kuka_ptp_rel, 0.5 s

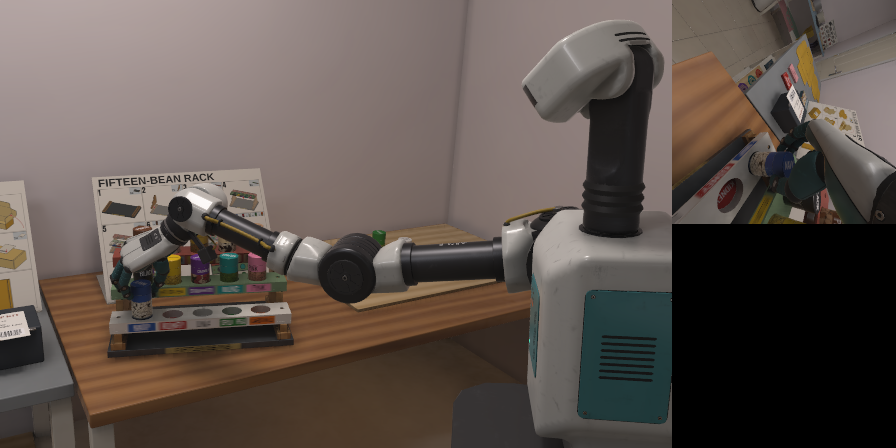R joints 76 6 38 11 -65 -55, 778 -296 126, 29 -37 -88, 77 64 -1, 32, tips 15 23 124, 23 69 125, 6 70 125, -10 43 56, -22 42 51. Torso joints 290. Base. Camera 202 767 612, 18 -94 -28, -98 -20 4

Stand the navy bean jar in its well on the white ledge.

PTP_REL {A1 -0.68, A2 -0.01, A3 -0.41, A4 0.12, A5 1.09, A6 -0.18}
GRIP(17.2)
